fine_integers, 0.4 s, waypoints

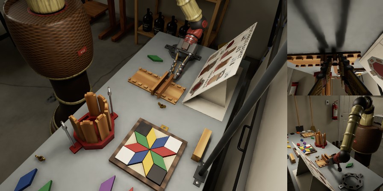R 661 159 43, -1 -76 -65, 100 -1 0, 19. Base. Camera 908 -548 719, -33 57 -75, 84 53 3
66126,15934,4301,17251,17037,-7922,1926,0,0,0

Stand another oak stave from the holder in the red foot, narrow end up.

66126,15934,4301,17256,17057,-7850,26,-11,13,1
